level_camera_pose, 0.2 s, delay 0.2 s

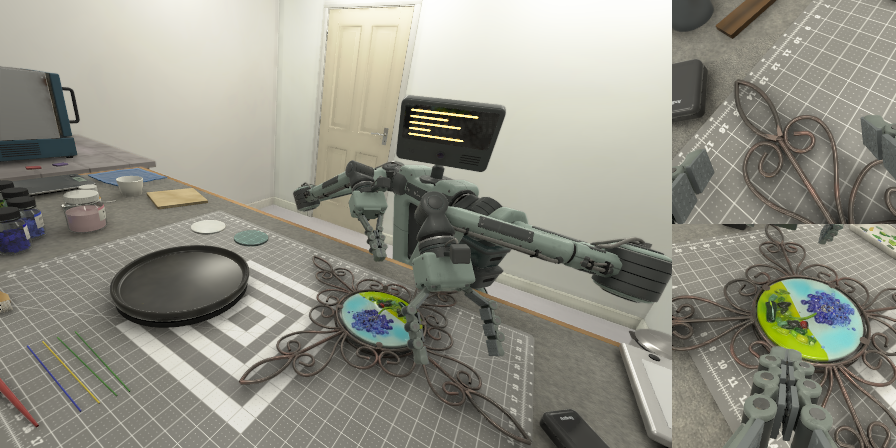R 133 320 620, 20 56 -81, -97 0 -24, 0. L 225 345 346, 15 71 -69, -98 0 -22, 116. Camera 403, 4 39 92, 99 -11 0
R533580405520556419403500476000 L556586336515571431402500478116

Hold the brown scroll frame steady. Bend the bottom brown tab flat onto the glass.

L556588336515571431402500478116
